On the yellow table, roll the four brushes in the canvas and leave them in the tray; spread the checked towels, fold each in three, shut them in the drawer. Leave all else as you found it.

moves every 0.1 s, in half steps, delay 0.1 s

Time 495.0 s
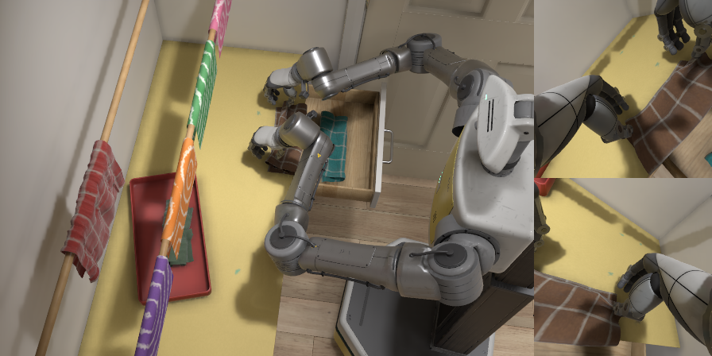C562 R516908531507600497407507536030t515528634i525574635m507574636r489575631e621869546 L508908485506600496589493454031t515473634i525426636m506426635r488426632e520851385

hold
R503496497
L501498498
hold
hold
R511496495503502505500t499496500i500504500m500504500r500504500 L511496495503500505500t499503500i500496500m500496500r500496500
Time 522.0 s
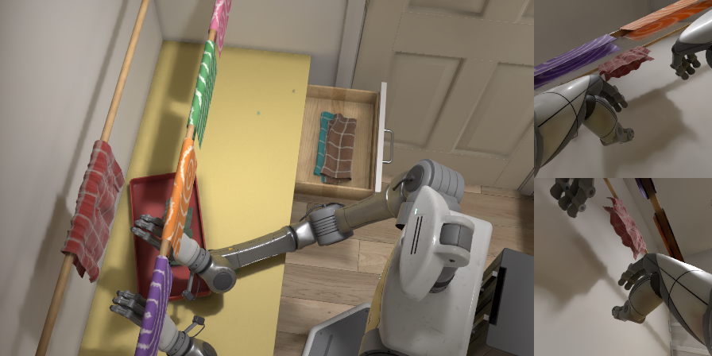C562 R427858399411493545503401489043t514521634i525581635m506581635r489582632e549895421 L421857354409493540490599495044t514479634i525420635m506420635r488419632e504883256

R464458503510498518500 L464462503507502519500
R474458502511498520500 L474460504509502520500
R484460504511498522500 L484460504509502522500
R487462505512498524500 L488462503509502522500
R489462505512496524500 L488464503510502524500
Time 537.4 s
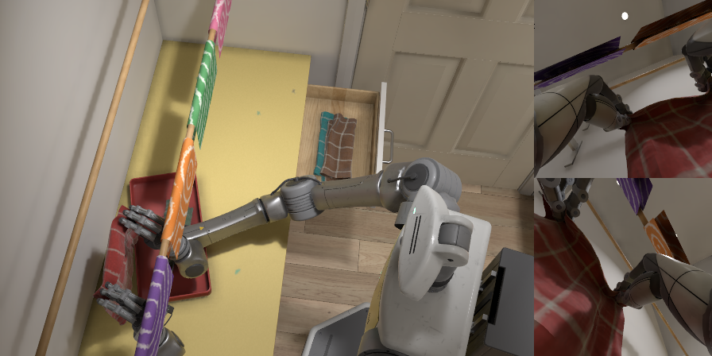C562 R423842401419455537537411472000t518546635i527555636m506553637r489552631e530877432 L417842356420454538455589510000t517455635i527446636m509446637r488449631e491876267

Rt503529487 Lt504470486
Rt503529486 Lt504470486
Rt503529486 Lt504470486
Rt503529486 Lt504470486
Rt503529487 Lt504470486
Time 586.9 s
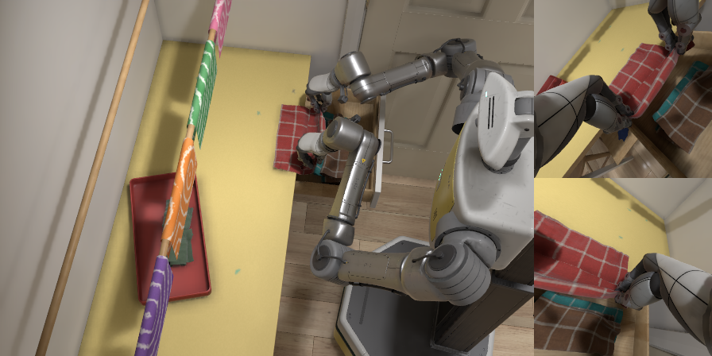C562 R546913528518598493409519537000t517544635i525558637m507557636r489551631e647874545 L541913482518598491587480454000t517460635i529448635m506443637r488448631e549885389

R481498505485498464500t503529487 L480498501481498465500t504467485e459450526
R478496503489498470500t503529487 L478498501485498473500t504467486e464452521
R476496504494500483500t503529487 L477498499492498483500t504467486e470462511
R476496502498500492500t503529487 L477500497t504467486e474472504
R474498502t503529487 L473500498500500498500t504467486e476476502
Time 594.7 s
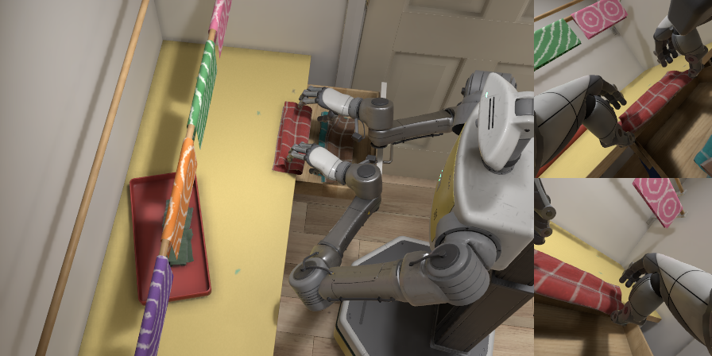C562 R539911522450582527428443539059t512513634i525589635m506588636r489589631e668895513 L533911478453583531569557455059t512487634i525412635m506412635r488411632e535878373

R499532496504502507500e505514462 L497528497506502507500e503504497
R490532500e492512477 L490528500
R486530501e486510483 L486528501
R487526499e485510489 L485526499
R489522498e487508491 L487522499
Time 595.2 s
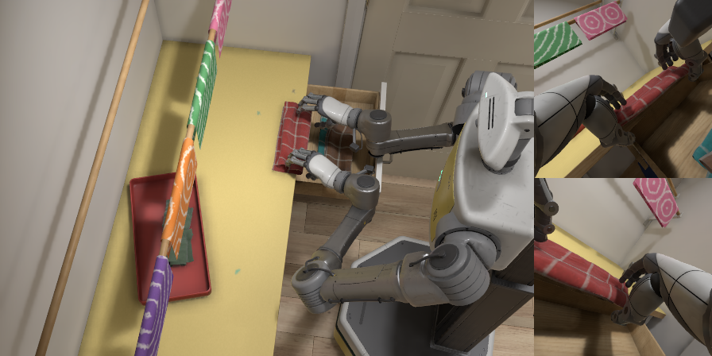C562 R537919522446579530431439539059t512513634i525589635m506588636r489589631e669900502 L531919479449579534565562456059t512487634i525412635m506412635r488411632e536880372

R491518498e489508490 L493518498
R494514499e492506492 L496514499
R498510499e495504495 L498510499
R500506500e498502499 L500506498
Re498500500
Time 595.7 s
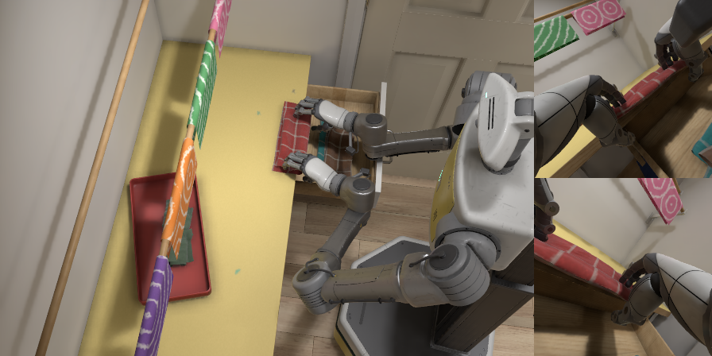C562 R535923522446579530431438538059t512513634i525589635m506589636r489589631e667901499 L529923479449579534565561456059t512487634i525412635m506412635r488411632e537881371

hold
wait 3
R501498498t501504500i500497500m500496500r500497500 L502498500t501494500i500503500m500503500r500504500
R502496500t501505500i500495500m500495500r500495500 L502496501t501493500i500505500m500505500r500505500
R502494500t501505500i500495500m500495500r500495500 L504494501r500505500
R504494501t501504500i500495500m500495500r500495500 L504494501t501496500i500505500m500505500r500505500
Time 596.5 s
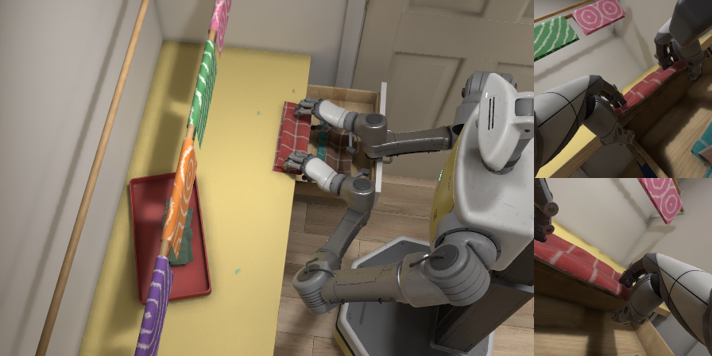C562 R536923523446579530431438538053t513517634i525586635m506587636r489585631e667901499 L529923479449579534565562456051t513481634i525414635m506414635r488415632e537881371

R504494499t501504500i500495500m500494500r500495500 L504494501t501496500i500505500m500505500r500505500
R504494501t501504500i500495500m500494500r500495500 L504494499m500505500r500506500
R502494500t501504500i500495500m500494500r500495500 L506494499t501497500i500505500m500505500r500506500
R504494499t501504500i500494500m500494499r500495500 L504496501t501496500i500504500m500505500r500506500
R504494499t501504500i500494500m500494499r500495500 L504494501i500504500m500505500r500506500
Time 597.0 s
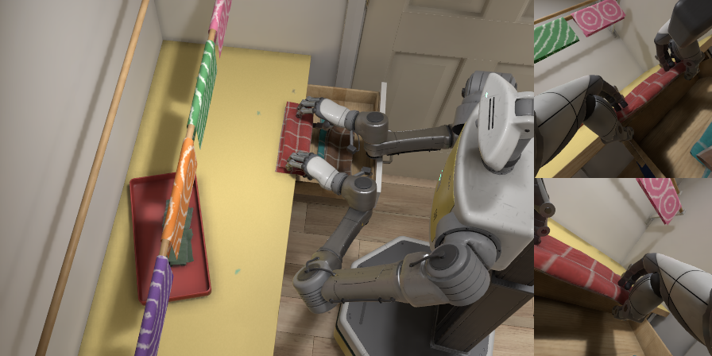C562 R536922523446579530431438538041t514522634i525579636m507581636r489578631e668901500 L530922479449579534565561456040t514476634i525421635m506420635r488423632e537881372

R504494501t501504500i500494500m500494499r500495500 L504494501t501496500i500505500m500505500r500506500
Rt501504500i500494500m500495500r500495500 L504494499t501496500m500505500r500506500
R502496500t501504500i500494500m500495500r500495500 L504496501i500504500m500505500r500506500
R502494500t501504500i500493500m500495500r500495500 L504496499t501496500i500505500m500505500r500506499
R504494501t501504500i500493499m500494500r500495500 L506494501t501496500m500506500r500507499
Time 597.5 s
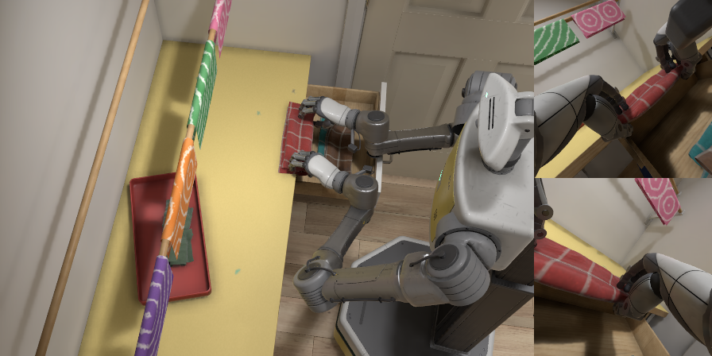C562 R537921524446579530431438538028t515528634i525572636m507574636r489570631e668900501 L531921480449579534565562456028t515471634i525427635m506427636r488431632e538881373

Rt501504500i500492499m500494500r500495500 Lt501496500i500505500m500506499r500506499
R504496499t501504500i499492499m500494500r500495500 L504494501t501496500i500505500m500506499r500505500
R500494500t501504500m500494499r500495500 L500494500t501496500i500505500m500506500r500505500
R498496500t501504500i499493499m500493499r500495500 L498494500t501496500i500505500r500505500
R496496501t501505500i500493499m500494499r500495500 L496496501t501496500i500505500m500505500r500506500
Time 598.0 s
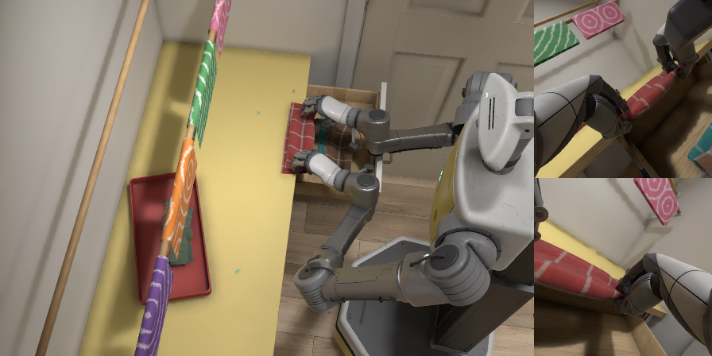C562 R537919524446579530431438538015t516533634i525563636m507566636r489562631e669900501 L532920481449579534565562456015t516465634i525435636m506434636r488439632e538881373

R496496501t501505500m500494500r500495500 L496496501t501495500i500505500m500506499r500506500
R496494501t501505500i500494500m500494500r500495500 L496494501t501495500i500506500m500506500r500506499
R496494501t501506500i499493500m500494500r500494500 L498494500t501495500i500506500m500506500r500506499
Rt501507499i499492499m500493499r500494499 Lt501493499i500507499m500506499
Rt501504499i499492498m500493499r500495499 L500498498t501493500i500508499m500507499
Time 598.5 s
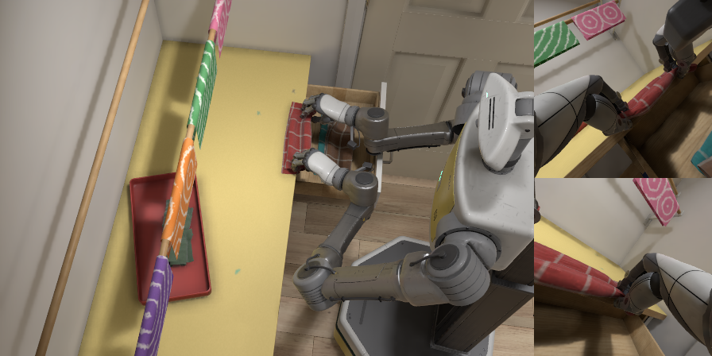C562 R536918525446579530431438538006t516536635i526559637m507559636r489556632e668900503 L531918481449579534565562456006t516462635i525441636m506441636r488446632e537880373

Ri499495499m499493499 Lt501496499i500508498m500507499
Rt501511497i498492497m499497498 Li499503499m500507499
Rt503523493i497488495m499494496 Lt502487496i498507497m500505497
Rt504533488i496483493m499492495 Lt503475492i496512496m500507496
Rt505536486i496483493 Lt504466487i495517493m499510494
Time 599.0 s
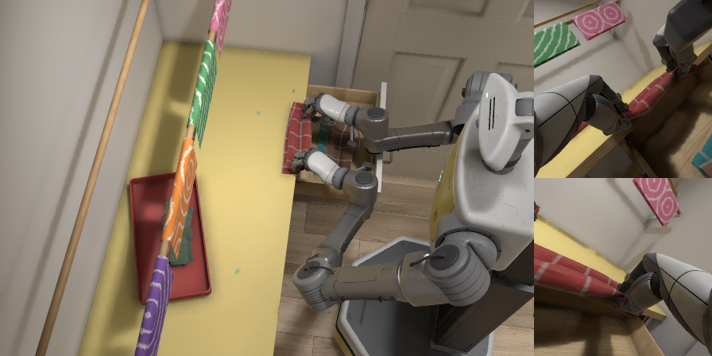C562 R536918525446579530431438538003t516535636i525554636m506555635r489554632e668900503 L531918481449579535565562456003t516462636i526444636m507443637r488447632e537880373

Rt505535486m500492496r500494497 Lt504465485i495519492m499511494
Rt504535485i494483492m500491495 Lt504466486
Rt504535486i498481492 L501502498t504467486
Rt504535486 Lt504467485
Rt504534486i495481492 Lt504467485
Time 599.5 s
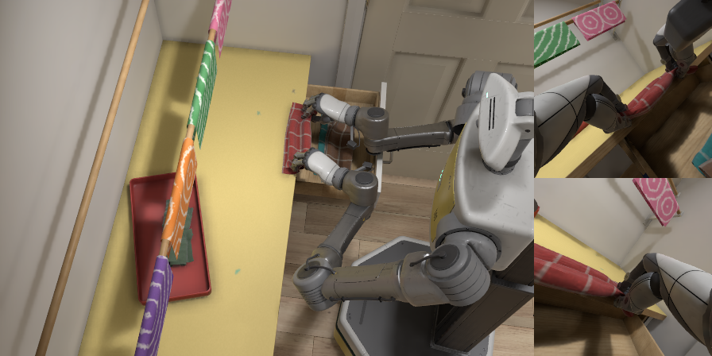C562 R536918525446579530431438538002t516537635i525555636m507556636r488552631e668900503 L531918481449579535565562456001t517459635i524443636m507442637r488446632e537880373

Rt504534486 Lt504467485
R502500500t504534486 Lt504467486
R506496499t504535486 L505498497t504467486
R512492497t504535486 L514492497t504467485e499498504
R516488498t504534486 L518488496t504467485
R518486498t504535486e514492507 L519486495t504467485
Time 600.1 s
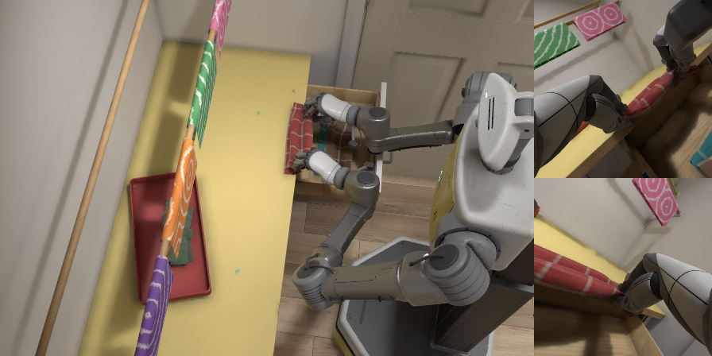C562 R537917524446579530431439539002t516536636i524555636m507555636r488552631e669899503 L532917481449579534565561456001t517459635i524443636m507442637r488446632e537880374

R520482497t504535486e516490508 L519484495t504467485
R522480497t504535486e518490506 L522482497500498500500t504467485
R524480498t504535486e520488507 L525478500t504467485
R525480500t504535485e520488507 L527478500500498500500t504467485
R523482503t504535485e522488505 L525482502t504467485
